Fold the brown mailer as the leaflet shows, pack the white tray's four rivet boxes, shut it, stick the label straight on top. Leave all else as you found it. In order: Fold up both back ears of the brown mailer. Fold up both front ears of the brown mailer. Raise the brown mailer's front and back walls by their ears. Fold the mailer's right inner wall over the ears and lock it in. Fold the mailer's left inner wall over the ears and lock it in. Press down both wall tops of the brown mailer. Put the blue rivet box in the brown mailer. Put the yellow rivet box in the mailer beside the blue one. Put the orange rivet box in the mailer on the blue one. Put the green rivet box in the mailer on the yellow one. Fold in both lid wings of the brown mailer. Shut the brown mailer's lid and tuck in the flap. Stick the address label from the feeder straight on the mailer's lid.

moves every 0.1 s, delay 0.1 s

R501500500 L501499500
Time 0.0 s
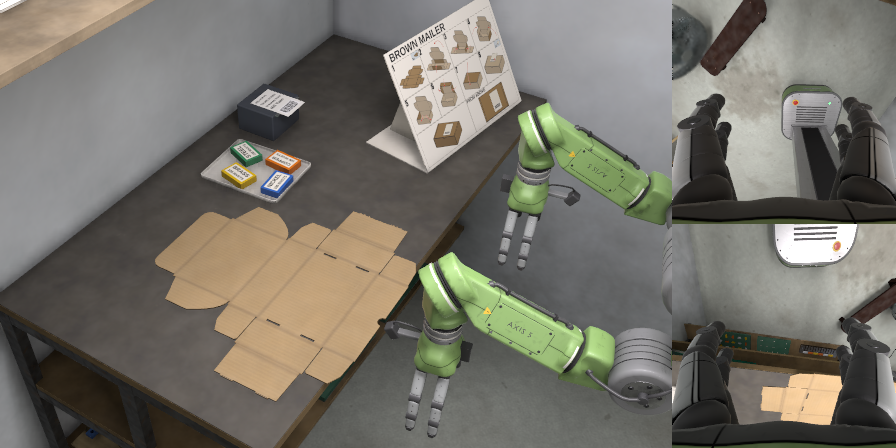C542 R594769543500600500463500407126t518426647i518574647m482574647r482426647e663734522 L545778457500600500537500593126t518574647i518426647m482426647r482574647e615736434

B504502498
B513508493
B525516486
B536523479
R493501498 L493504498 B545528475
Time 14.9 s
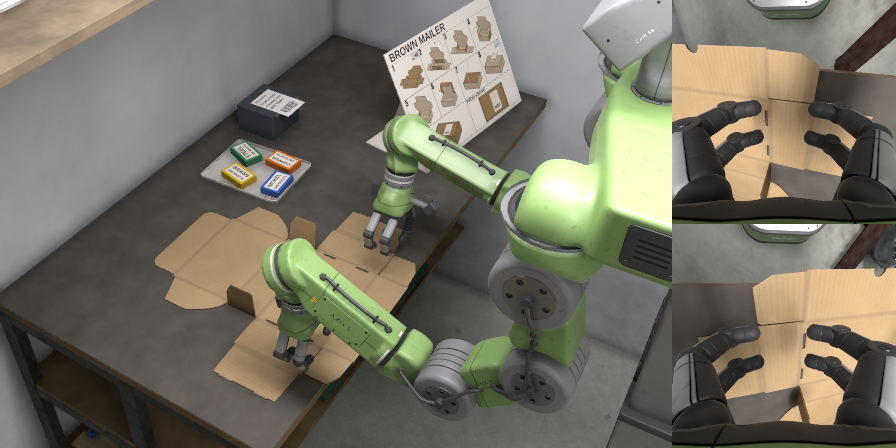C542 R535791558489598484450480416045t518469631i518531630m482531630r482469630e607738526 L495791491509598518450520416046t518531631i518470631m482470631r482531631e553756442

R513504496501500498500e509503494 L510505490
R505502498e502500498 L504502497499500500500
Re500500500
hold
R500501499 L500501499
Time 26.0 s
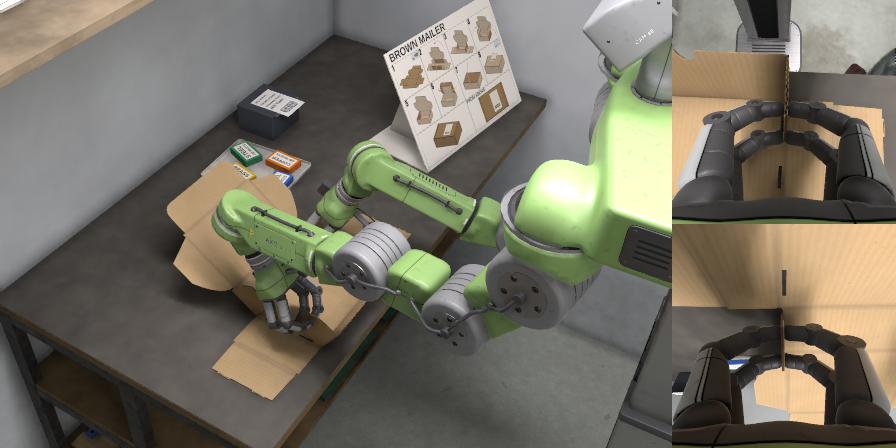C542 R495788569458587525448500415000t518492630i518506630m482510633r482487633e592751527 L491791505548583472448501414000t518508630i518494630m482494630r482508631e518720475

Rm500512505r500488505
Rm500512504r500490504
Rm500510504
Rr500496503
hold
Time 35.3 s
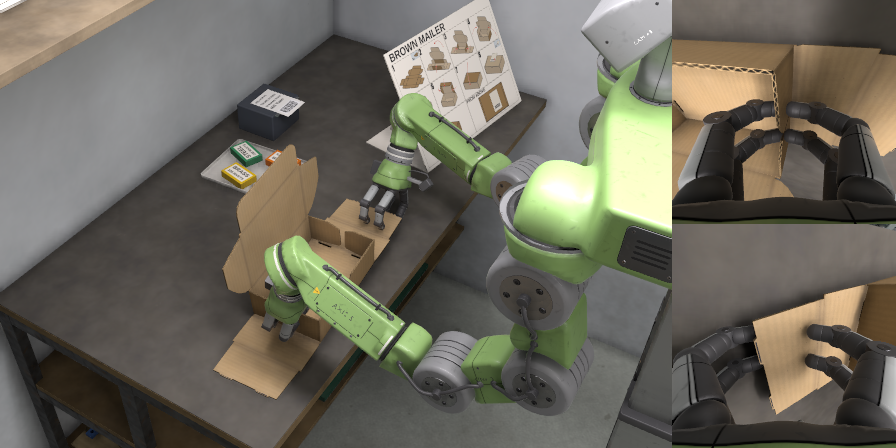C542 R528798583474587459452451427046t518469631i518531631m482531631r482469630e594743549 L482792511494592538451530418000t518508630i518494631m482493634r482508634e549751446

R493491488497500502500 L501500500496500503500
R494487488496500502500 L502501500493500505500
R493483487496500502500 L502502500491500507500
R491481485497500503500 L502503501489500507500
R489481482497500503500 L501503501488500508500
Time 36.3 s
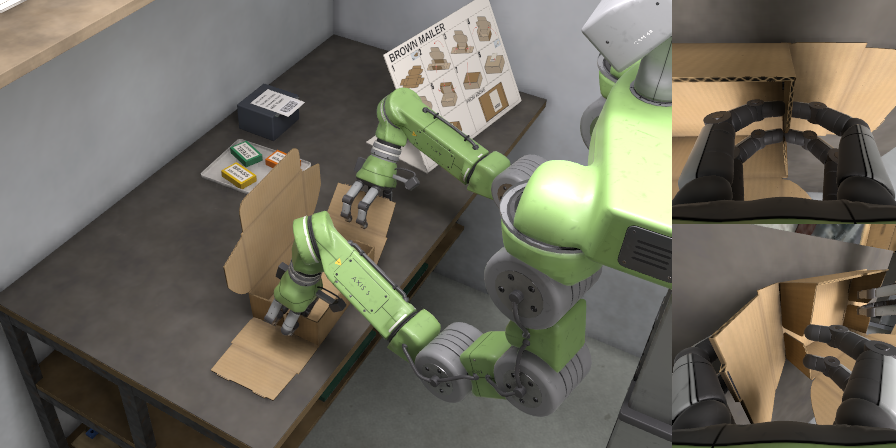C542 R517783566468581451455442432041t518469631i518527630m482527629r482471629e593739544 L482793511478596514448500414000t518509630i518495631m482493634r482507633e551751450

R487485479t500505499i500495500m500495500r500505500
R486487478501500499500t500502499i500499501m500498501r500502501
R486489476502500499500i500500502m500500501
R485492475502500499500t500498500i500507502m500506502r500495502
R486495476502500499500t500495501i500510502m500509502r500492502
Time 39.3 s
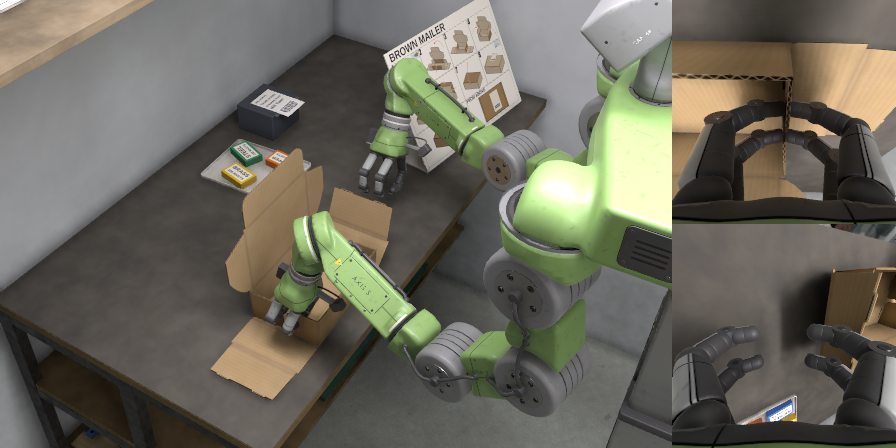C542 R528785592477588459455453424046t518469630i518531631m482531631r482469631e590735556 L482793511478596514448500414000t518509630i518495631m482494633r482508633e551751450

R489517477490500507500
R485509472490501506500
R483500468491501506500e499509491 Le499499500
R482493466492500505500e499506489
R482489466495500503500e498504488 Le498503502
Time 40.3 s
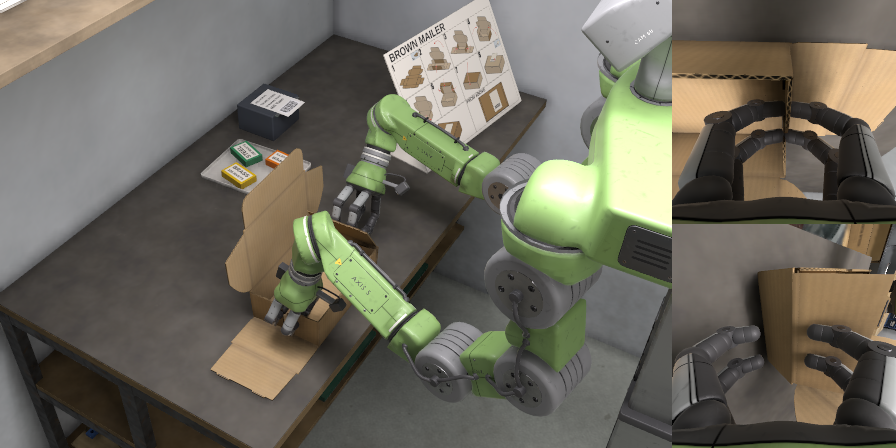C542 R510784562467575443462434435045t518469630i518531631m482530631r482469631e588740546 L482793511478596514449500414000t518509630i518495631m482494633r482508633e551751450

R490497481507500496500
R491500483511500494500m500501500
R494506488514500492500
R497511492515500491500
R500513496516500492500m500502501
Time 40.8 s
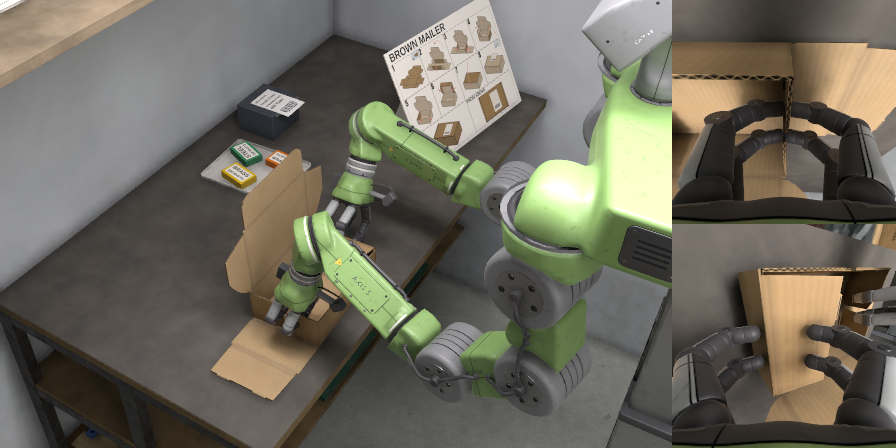C542 R506786555477589460455454424045t518469630i518530630m482530630r482469631e586740539 L482793511478596514448500414000t518509630i518495631m482494633r482508633e551751450

R502513497518500493500
R503513498518500493500m500501501
R503512498517500493500i500501501
R503510499516500493500m500499500
R503508499514501495500
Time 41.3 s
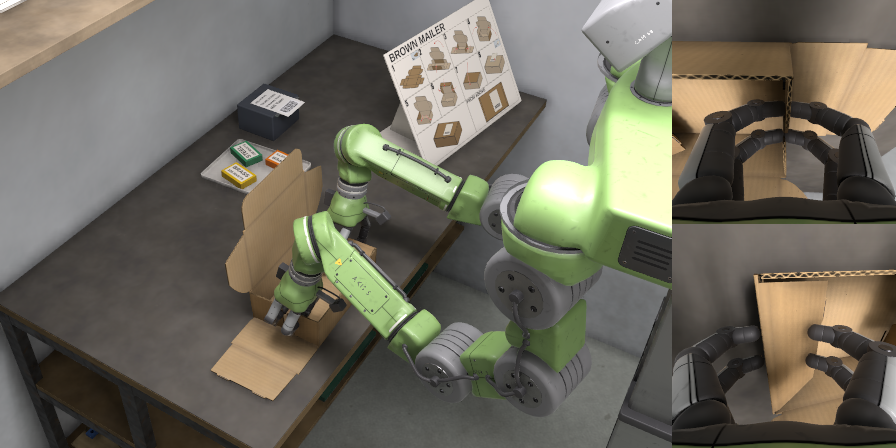C542 R508793555490599489451485414047t518469630i518532630m482532631r482469631e584743532 L482793511478596514449500414000t518509630i518495631m482494633r482508633e551751450

R503508499512501496500
R503507499510500497500i500499501
R502504500506500499500
hold
hold
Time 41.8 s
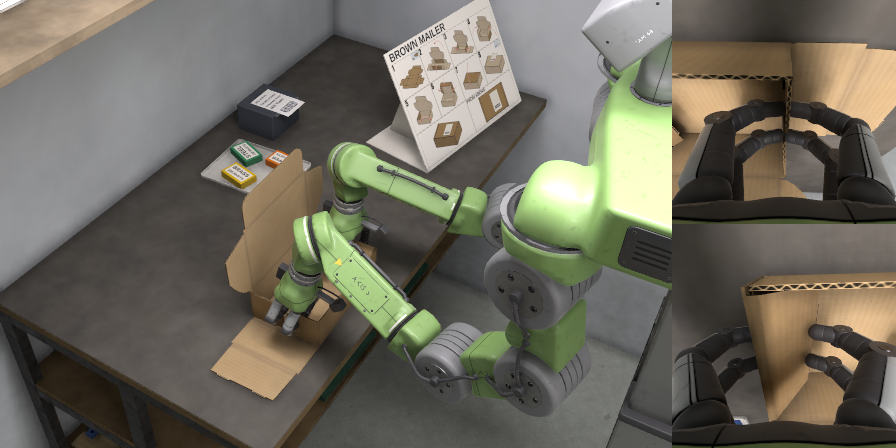C542 R508795555494600503449500414047t518469630i518532631m482531631r482469631e585745529 L482793511478596514449500414000t518509630i518495631m482494633r482508633e551751450

Ri500498500
R501501500t500504501i500500501m500497500r500503500
R501504499t500506500i500501500m500495499r500505500
R501507499t500506500m500495500r500505500
R502508501t500499500m500500499r500505500
R502508502t500499500i500499500m500499500r500501500
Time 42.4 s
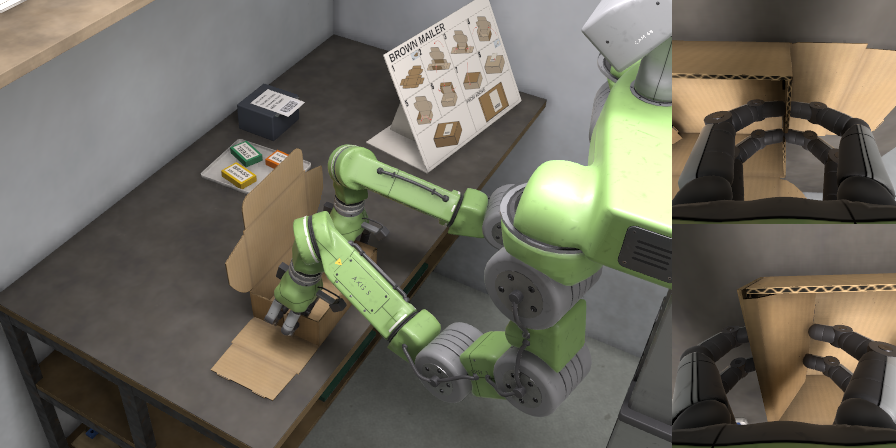C542 R509797555494600503449500414043t518473631i518533631m482528630r482472631e585745529 L482793511478596514449500414000t518509630i518495631m482494633r482508633e551751450

R502508502t500504498i500489497m500491497r500509496
R502507502499500501500i500491498m500491498r500506497
R502505502498500501500t500503499i500495498m500494499r500504499
R501504502498500501500t500501500i500498499m500496499r500503500
R501502501t500502500i500497499m500495499r500504500
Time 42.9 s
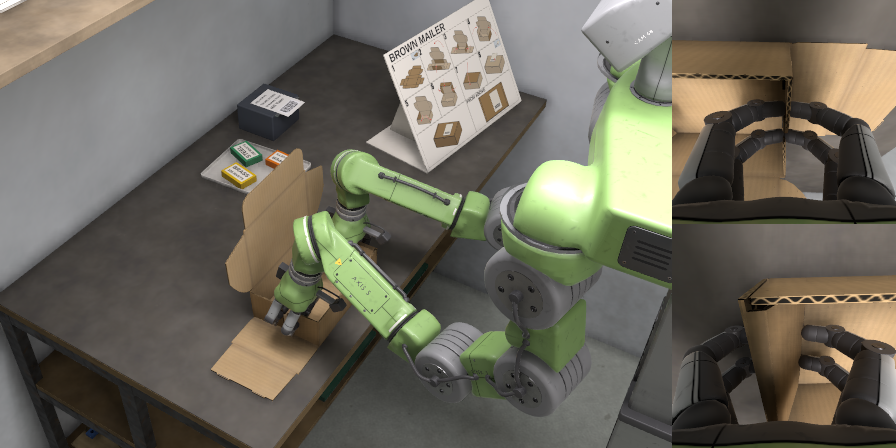C542 R509801556493600501450497414032t518477629i518525629m482523629r482478629e586747529 L482793511478596514449500414000t518509630i518495631m482494633r482508633e551751450

Rt500504500i500496499m500494499r500506499
R502500501t500505499i500494499m500492498r500507498
Rt500505499i500494499m500491498r500508498
R502500501i500494498m500491497r500508497
Ri500493498m500491497r500508497
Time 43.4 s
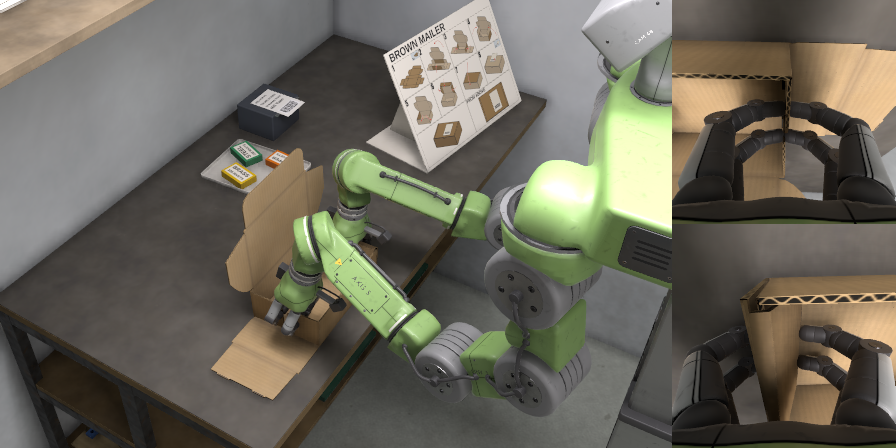C542 R510801557492600501450497414025t518481629i518522629m482521629r482481629e587747530 L482793511478596514449500414000t518509630i518495631m482494633r482508633e551751450

R501500501t500503498i500493497m500491496r500508496
R501500501t500503498m500491496r500508496
R501499501t500503498r500509496
Rt500503499i500495498m500492497
Rt500503499m500492497r500508496
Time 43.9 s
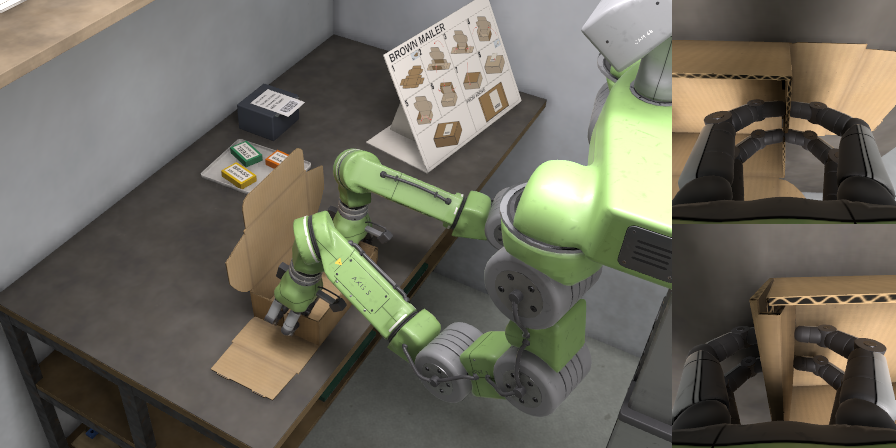C542 R510802557493600501450497414017t518484628i518517627m482516628r482484628e587747530 L482793511478596514449500414000t518509630i518495631m482494633r482508633e551751450

Rt500503499i500495498m500492496r500509496
Rt500508498i500490497m500487495r500514495
Rt500509497i500490496m500487494r500515494
Rt500508497i500490496m500487494r500515493
Rt500508498i500491497m500487495r500515493
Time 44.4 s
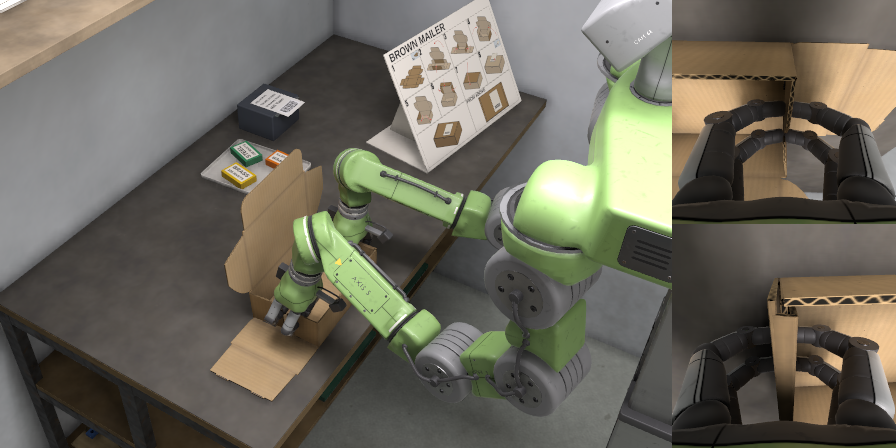C542 R510802558493600501449497414005t518489627i518511626m482511627r482489627e587747530 L482793511478596514448500414000t518509630i518495631m482494633r482508633e551751450

Rt500508497i500490496m500486493r500516492
R500498498t500509496i500489495m500485492r500517491
R500497498t500509494i500488493m500484490r500518489
Ri500488492m500484489r500518488
Ri500487492
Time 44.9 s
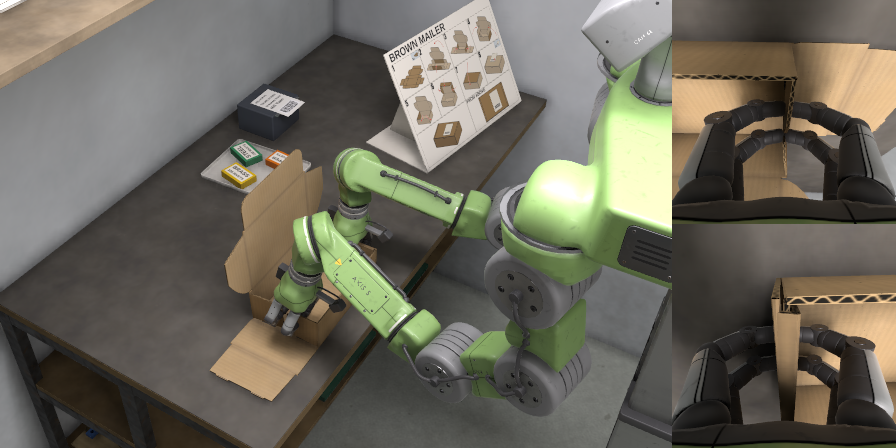C542 R510801558493600501450497414005t518490628i518511628m482510628r482490629e587747530 L482793510478596514448500414000t518509630i518495631m482494633r482508633e551751450

hold
hold
R500499499502500500500t500505497i500493496m500490495r500511494
R499499499504500501500t500501500i500499500m500499500r500501500
R499498498505500505500t500499500i500501500m500501500r500499500
R499496498505500508500t500498500i500502500m500502500r500498500
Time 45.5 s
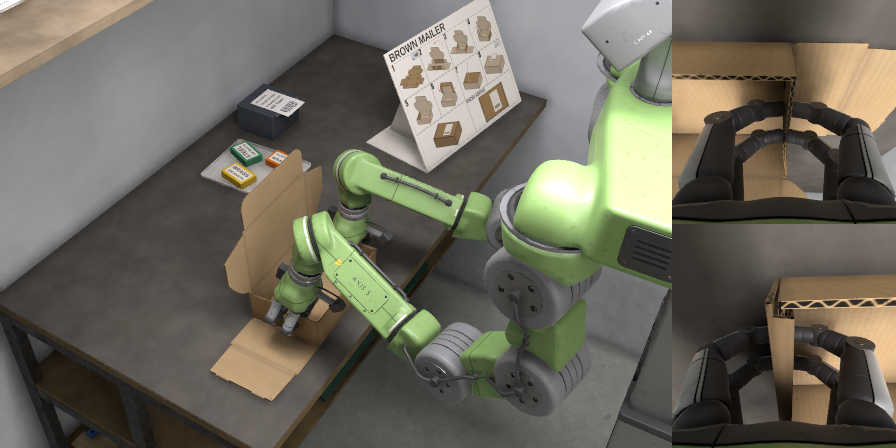C542 R510801558492600505449500414005t518489629i518511628m482511629r482489630e587747529 L482793510478596514448500414000t518509630i518495631m482494633r482508633e551751450

R499494498506500511500t500498499i500503500m500502499r500498499
R498492498507500513500t500498499i500503500m500503500r500498499
R498490497508500514500t500492501i500509501m500508501r500492500
R497488497509500516500t500485501i500514502m500514502r500485500
R497487498510500516500t500483502i500513502m500514502r500483500
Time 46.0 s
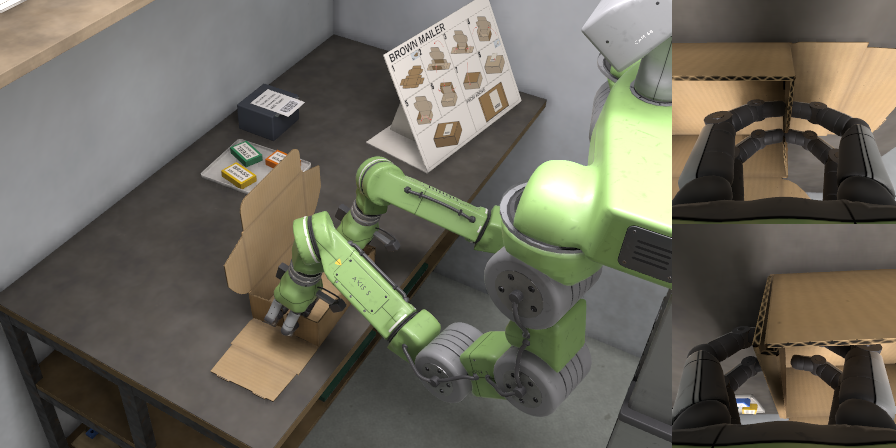C542 R508797557467593518450499414025t518478630i518520629m482519630r482479630e601754523 L482793511478596514448500414000t518509630i518495631m482494633r482508633e551751450

R498487499510500516500t500489502m500510501r500489500
R498487499510500517500t500498501r500497500
R498488499510500517500
R498489499509500517500t500503499
R499491499509500516500r500501501
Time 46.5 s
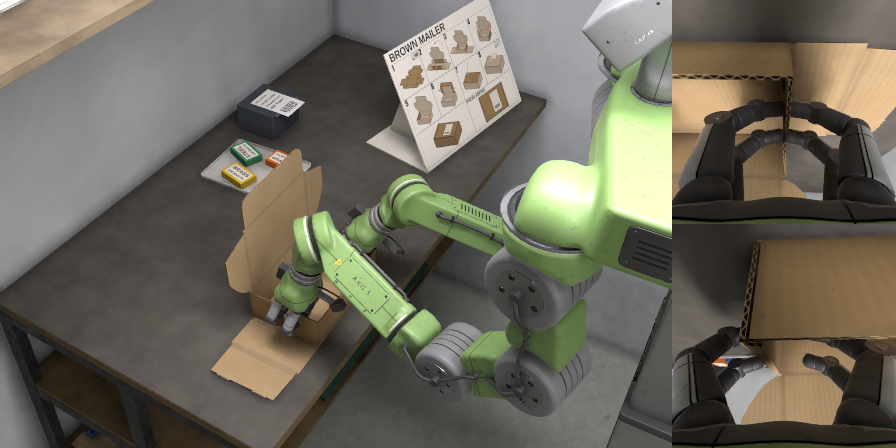C542 R506790557444576533450500414042t519470632i518528630m482529631r482470630e613758519 L482793511478596514449500414000t518509630i518495631m482494633r482508633e551751450

R500492499509500516500
R501494499508500514500i500501501
R502497499505500509500
Ri500501500
hold
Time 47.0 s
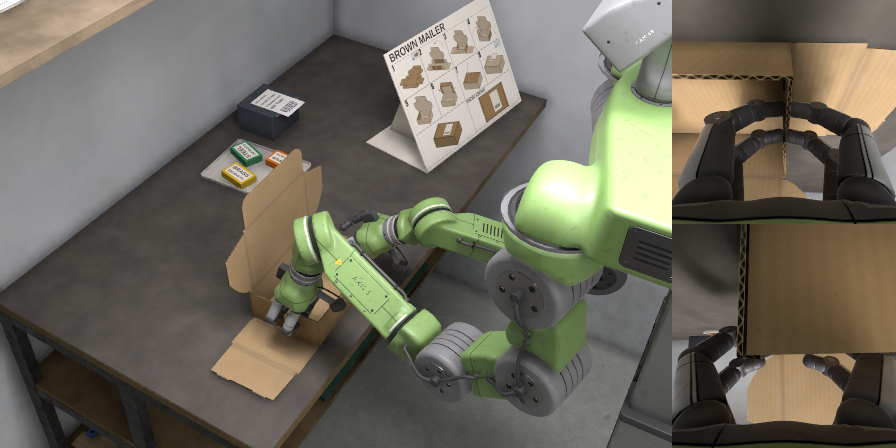C542 R505787557429558541450500414042t519471631i518529631m482529631r482470631e625760516 L482793511478596514449500414000t518509630i518495631m482494633r482508633e551751451

hold
R500500501t500505500i500495500m500495500r500505500
hold
R501499501i500495500m500495500r500505500
R502499501t500503500i500495500m500495500r500505500
Rt500497500i500495500m500495500r500505500
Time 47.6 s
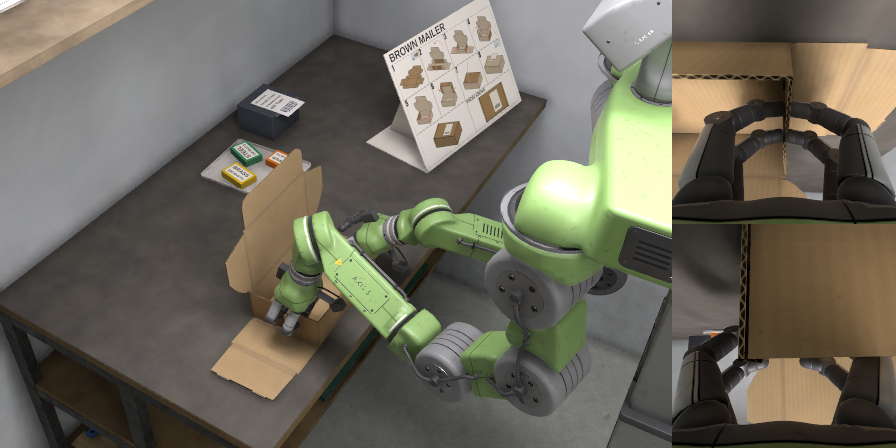C542 R505787558429558541450500414032t519475631i518524630m482524631r482475631e625760516 L482793511478596514449500414000t518509630i518495631m482494633r482508633e551751451

R501500501i500495500m500495500r500505500
R501500501i500495500m500495500r500505500
R501500501i500495500m500495500r500505500
R502499501i500495500m500495500r500505500
Ri500495500m500495500r500505500
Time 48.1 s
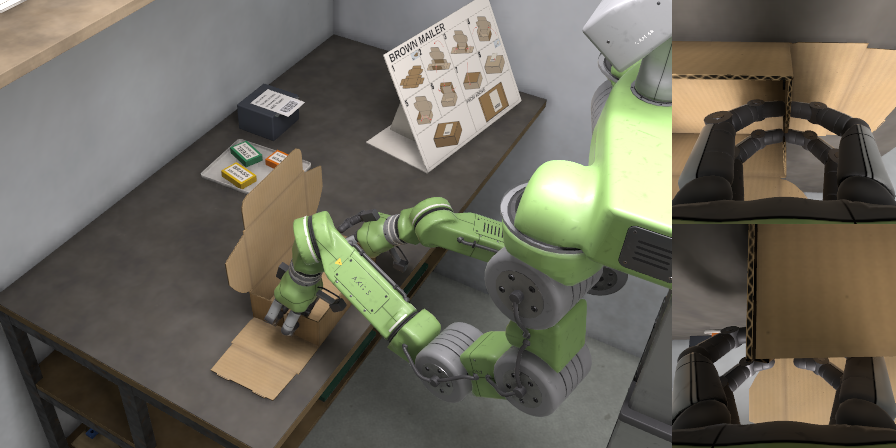C542 R506787559429558541450500414029t519472631i518518631m482517631r482482631e625760516 L482793511478596514449500414000t518509630i518495631m482494633r482508633e551751451

R501499501i500495500m500495500r500505500
R501500501i500495500m500495500r500505500
Ri500495500m500495500r500505500
R502500500t500494502i500495500m500495500r500505500
R502500501i500495500m500495500r500506500
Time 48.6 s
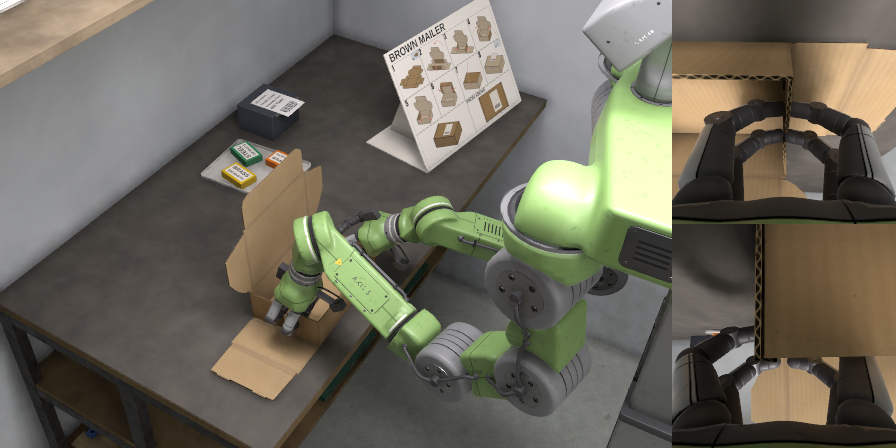C542 R506787559429558541449500414021t518472631i518510631m482509631r482489631e625760516 L482793511478596514449500414000t518509630i518495631m482494633r482508633e551751451

R501500501i500495500m500495500r500506500
Rt500501500i500497498m500497498r500503498
R501500501t500507498i500491493m500492493r500509493
Rt500513495i500484488m500485488r500516487
Rt500515494i500481486m500482486r500519485
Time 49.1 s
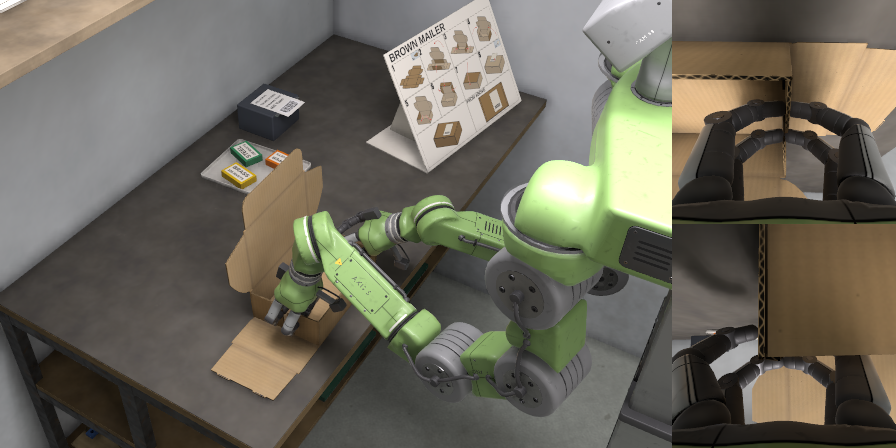C542 R507787560429558541450500414021t519469632i518506630m482505630r482493630e625760516 L482793511478596514449500414000t518509630i518495631m482494633r482508633e550751451

Rt500510496i500485489r500518487
Rt500513494i500481490m500475486r500526485
R501498501500501501500
R501499502494505503500i500481489m500475485r500526484
R502500503488509504500t500514492i500481486m500475481r500526481
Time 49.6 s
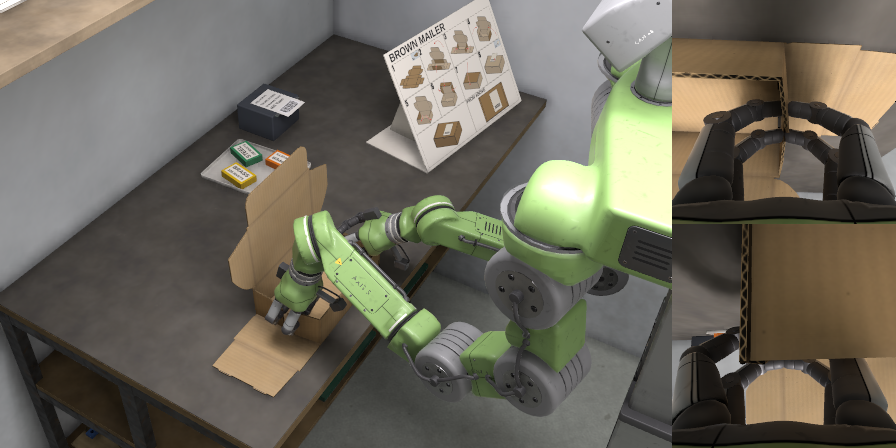C542 R507787560429557541449499414005t519478630i518499628m482504631r482495631e625760516 L482793511478596514449501414000t519509630i518495631m482494633r482508633e551751451

R502502503485511501500
R501505503485510497500
R500507503486507492500
R500509503488504487500
R500511503490502485500
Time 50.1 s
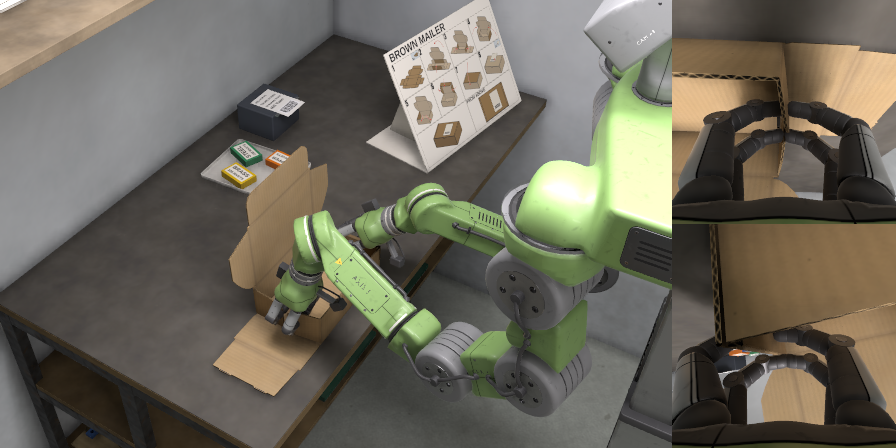C542 R507786560436567537437482425006t519474632i518497629m482507631r482498631e620759517 L482793511478596514449501414000t519509630i518494631m482493633r482508633e550751451

R501512503490501485500t499519488m500472483
R501512503490501485500t499518489r500522483
R501513502491502487500
R501514502494502491500
hold
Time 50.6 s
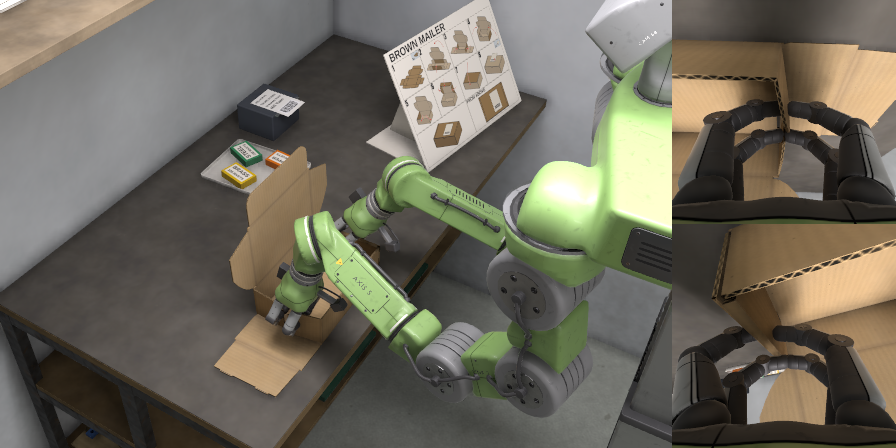C542 R507787561453584527433486427006t519474633i518496630m482508630r482499630e606755522 L482793511478596514449501414000t519509630i518494631m482494633r482508633e550751451

R502514502497501496500
hold
Lt500490494i500517488m500508496r500492496
Lt500497498i500506497m500503499r500497499
L499499499t500501500i500500501m500499500r500501500
R502515502497501495500 L500497499t500502500i500499500
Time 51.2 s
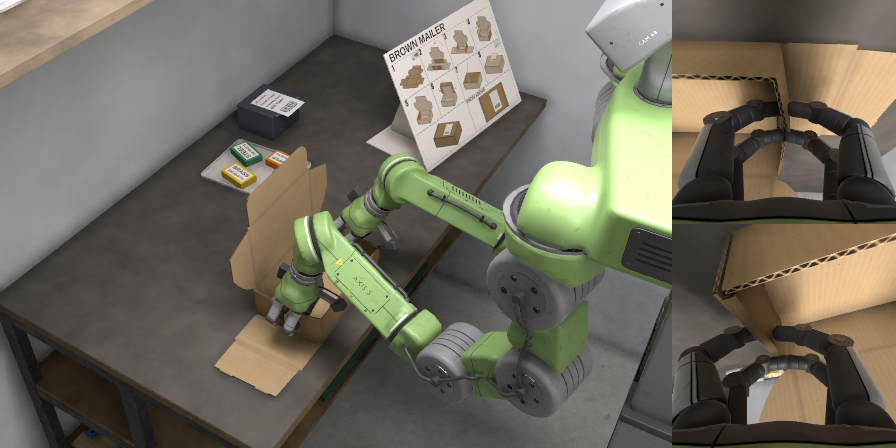C542 R507787561454584527433486427006t519474633i518496630m482508630r482499630e606755522 L482793511478596514449500414000t519509630i518494631m482493634r482508634e550751451

L500493500t500502500i500498500m500498499r500502499
R501513501498502499500 L499485501t500502500i500497499m500498499r500502499
R502510501500502503500 L498477500t500505500i500492499m500493499r500507499
R503507501502501506500 L496472496500500497500t500510500i500488499m500488498r500511498
R502504500504500508500 L492471490500501493500t500514501i500484500m500485498r500514498
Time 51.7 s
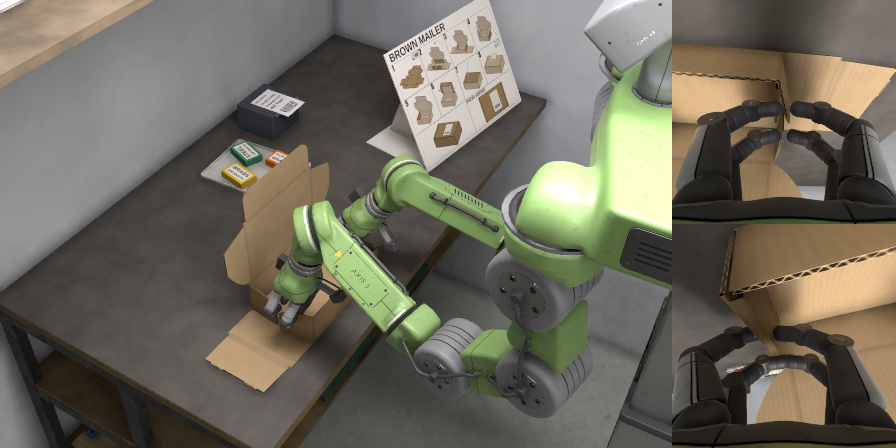C542 R507786561449581530433485427005t519476632i518497630m482507631r482497631e609756521 L482784509479597514449501414014t519516631i518487631m482486633r482515633e549748452

R497503501502499505500 L482481482501501488500t500516501i500483500m500483498r500516498
R489503503500498502500 L472494474503500484500i500487500r500512499
R476503506499496500500e493499503 L463504469505498482500t500505499e459484497
R466503509499493499500 L458509467506496483500
R458504511499492499500 L457516466508493487500
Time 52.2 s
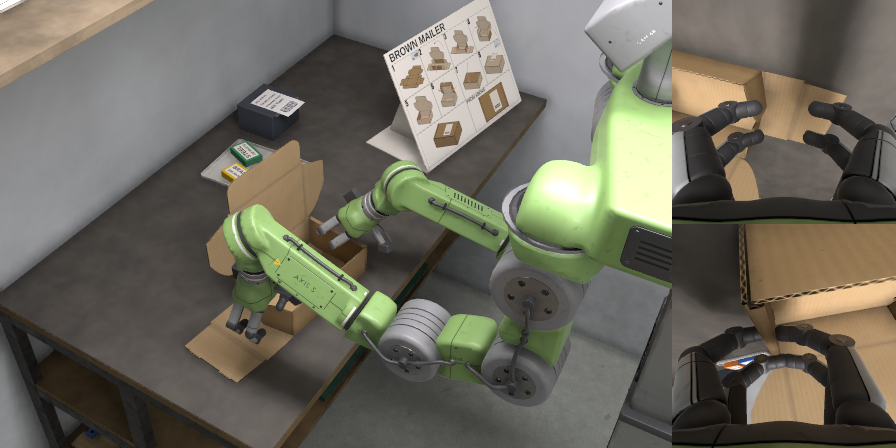C542 R500786563444577529438484424005t519477631i518498629m482506632r482497632e608756521 L469780498504598519452519414046t519531631i518470631m482470631r482530631e535740452

R455504512499491500500 L460521468510491491500
R455504512500490500500t500515492i500481484m500473481r500524481 L467521474509491495500
R455504512500490500500 L473516482507491498500
R458503511499491500500 L479510492504491500500
R463504510499492500500 L484503500501492501500
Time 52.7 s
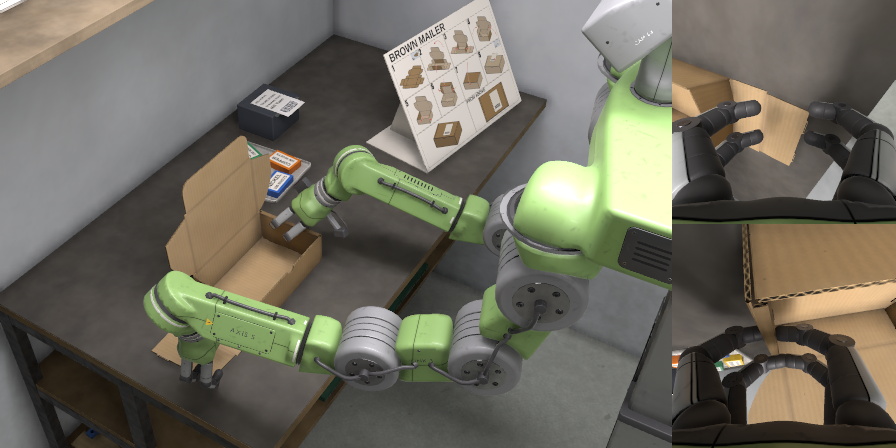C542 R473786570440578519452484413005t519477631i518498630m482505632r482496632e582748531 L449790485513592536471538412046t519531630i518469631m482469631r482531631e516736445

R473504507499494500500 L489500503500494501500
R483504504499496500500 L494499503500496501500
R493504502 L498499501
Re496504502 Le500499501
Ri500481483
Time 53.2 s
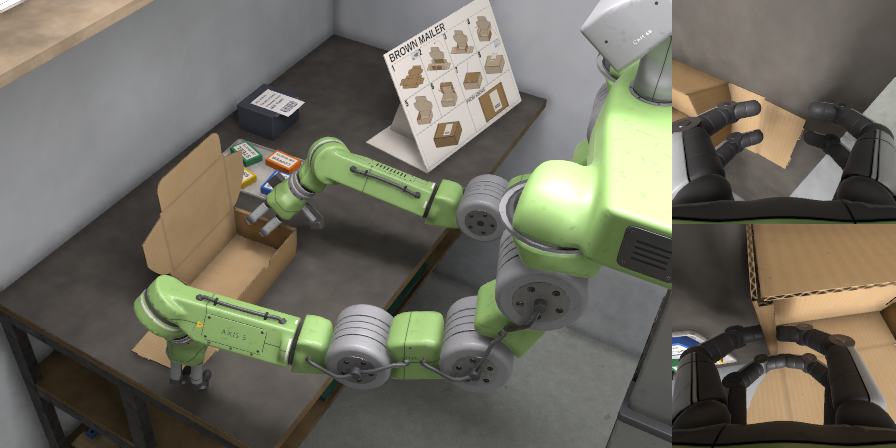C542 R464786572439577515458484411005t519477631i518498630m482506632r482496632e574745535 L445790485510593537476538411046t519531630i518469631m482469631r482531631e515735445

L501500501
hold
hold
R503504499 L502499500 B501499501
R504504498 L502499499 B502498502
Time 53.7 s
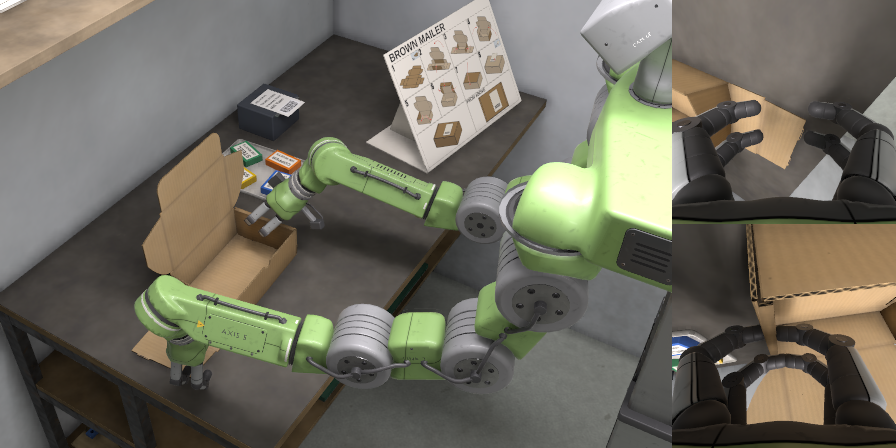C542 R464786572438577515458484411005t519477631i518498630m482506632r482496632e574745535 L445790486510593537476538411046t519531630i518469631m482469631r482531631e515735445

R504504498 L502499499 B503497503
R505504498499501500500 L502499499500501500500 B504496503
R506504498i500481482 L503500498 B505495503
R506504497499501499500 L503500498 B505494504
R507504497499501499500 L504499498499501500500 B506493505
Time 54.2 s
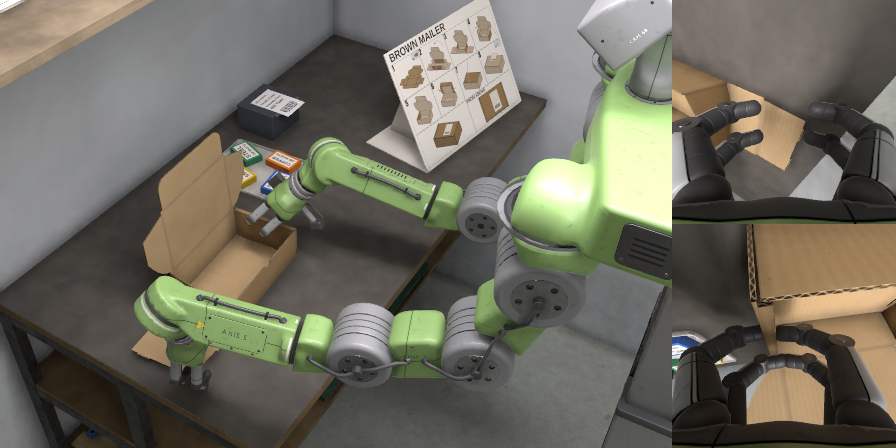C542 R464786572438577515458484411005t519477631i518498629m482505632r482496632e575747536 L445790485509592537476538411046t519531630i518469631m482469631r482531631e515735446

R508504496499501500500 L504499497 B507493505
R508504496499501500500 L504500497500501500500 B507492506
R509504495499501499500 L504500497500502500500 B507491507
R510504494499501499500 L505499497500502500500 B508491507
R510504494499502500500 L505499496 B510491507
